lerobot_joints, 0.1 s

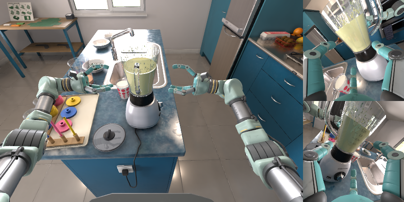R joints 47 23 -20 65 139 -83 41, 641 -97 263, 23 97 0, 97 -23 0, 109, tips 0 -64 147, 54 31 147, -54 31 147. L joints 54 26 -13 45 150 -108 42, 648 197 263, 18 -98 0, -98 -18 0, 99, tips 0 59 147, 49 -29 147, -50 -29 147. Torso joints 503. Base. Head 0 43. Camera 111 1 643, 73 0 -69, 0 -100 0
{"right_j1.pos": 46.8, "right_j2.pos": 22.6, "right_j3.pos": -19.9, "right_j4.pos": 65.2, "right_j5.pos": 139.2, "right_j6.pos": -83.3, "right_j7.pos": 40.8, "right_grip.pos": 77, "right_thumb_x.pos": 0.0, "right_thumb_y.pos": -63.7, "right_thumb_z.pos": 147.2, "right_index_x.pos": 54.1, "right_index_y.pos": 31.2, "right_index_z.pos": 147.3, "right_middle_x.pos": -53.8, "right_middle_y.pos": 31.0, "right_middle_z.pos": 147.4, "left_j1.pos": 53.9, "left_j2.pos": 25.8, "left_j3.pos": -13.0, "left_j4.pos": 44.8, "left_j5.pos": 150.3, "left_j6.pos": -108.1, "left_j7.pos": 42.2, "left_grip.pos": 70, "left_thumb_x.pos": 0.0, "left_thumb_y.pos": 58.8, "left_thumb_z.pos": 147.1, "left_index_x.pos": 49.4, "left_index_y.pos": -28.6, "left_index_z.pos": 147.3, "left_middle_x.pos": -49.7, "left_middle_y.pos": -28.6, "left_middle_z.pos": 147.3, "t1.pos": 502.9, "forward.pos": 0.0, "left.pos": 0.0, "turn_left.pos": 0.0, "pan.pos": 0.0, "tilt.pos": 43.0}

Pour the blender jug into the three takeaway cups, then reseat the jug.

{"right_j1.pos": 47.8, "right_j2.pos": 19.1, "right_j3.pos": -21.2, "right_j4.pos": 64.4, "right_j5.pos": 135.6, "right_j6.pos": -80.2, "right_j7.pos": 40.1, "right_grip.pos": 100, "right_thumb_x.pos": 0.0, "right_thumb_y.pos": -80.0, "right_thumb_z.pos": 147.2, "right_index_x.pos": 71.3, "right_index_y.pos": 41.0, "right_index_z.pos": 146.2, "right_middle_x.pos": -71.0, "right_middle_y.pos": 40.8, "right_middle_z.pos": 146.3, "left_j1.pos": 52.7, "left_j2.pos": 22.2, "left_j3.pos": -11.3, "left_j4.pos": 48.1, "left_j5.pos": 144.6, "left_j6.pos": -103.8, "left_j7.pos": 42.2, "left_grip.pos": 100, "left_thumb_x.pos": 0.0, "left_thumb_y.pos": 80.7, "left_thumb_z.pos": 147.1, "left_index_x.pos": 71.0, "left_index_y.pos": -40.6, "left_index_z.pos": 146.8, "left_middle_x.pos": -70.7, "left_middle_y.pos": -40.6, "left_middle_z.pos": 146.8, "t1.pos": 503.7, "forward.pos": 0.0, "left.pos": 0.0, "turn_left.pos": 0.0, "pan.pos": 0.1, "tilt.pos": 43.0}
